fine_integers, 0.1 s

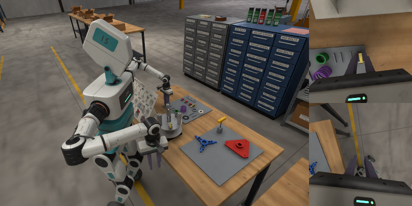R 399 -328 1028, 0 0 -100, -86 -50 0, 30. L 282 533 811, 1 0 -100, -79 62 0, 23. Base. Camera 579 -878 1789, -24 80 -56, 97 25 -5
39944,-32801,102801,-27224,15651,-31,2996,28180,53252,81134,-13706,28201,-15,2307,0,0,0

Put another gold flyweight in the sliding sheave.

39933,-32804,102806,-27223,15651,-31,2996,28227,53256,81117,-13690,28188,-35,77,-3,3,1
